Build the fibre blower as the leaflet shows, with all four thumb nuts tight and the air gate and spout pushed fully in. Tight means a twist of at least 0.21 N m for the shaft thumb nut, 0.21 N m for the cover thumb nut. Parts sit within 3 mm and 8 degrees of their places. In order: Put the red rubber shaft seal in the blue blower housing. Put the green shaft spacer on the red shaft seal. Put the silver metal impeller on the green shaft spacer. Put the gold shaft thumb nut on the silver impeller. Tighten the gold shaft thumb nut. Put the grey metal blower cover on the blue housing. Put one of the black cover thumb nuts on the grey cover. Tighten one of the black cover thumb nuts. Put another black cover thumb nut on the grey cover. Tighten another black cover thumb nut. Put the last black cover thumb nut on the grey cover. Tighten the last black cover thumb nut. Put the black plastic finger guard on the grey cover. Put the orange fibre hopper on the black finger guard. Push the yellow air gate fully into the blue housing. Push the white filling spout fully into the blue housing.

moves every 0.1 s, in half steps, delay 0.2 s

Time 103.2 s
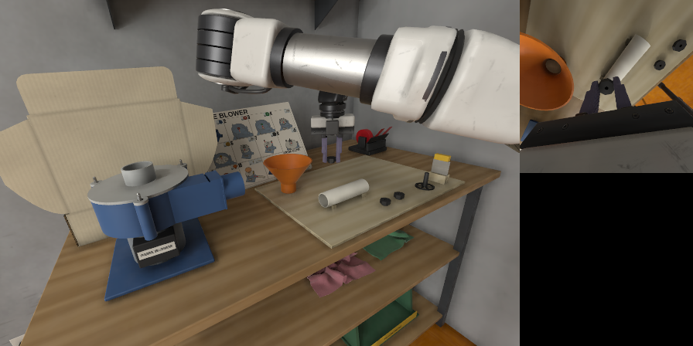C521 R547558411500600500597500477025e492488340

R410470475498464501500e480482436
R411472477498462501500e485484440
R411472477501462502500e487484441
R410472475501464502500e490484442
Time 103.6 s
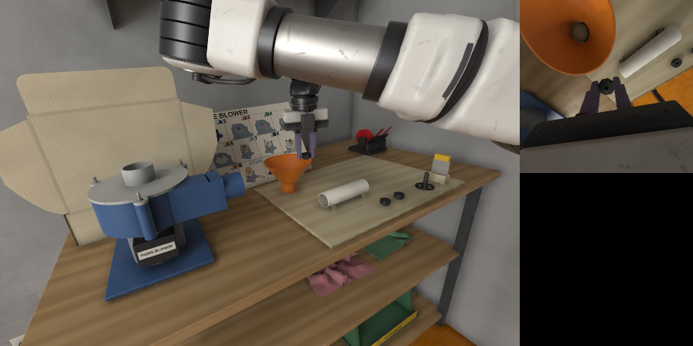C521 R528552406500600500600500505025e486484326

R410470475500464500500e493486447
R412472474498464501500e496486453
R410472475498462501500e496494457
R411470477500462500500e490516464
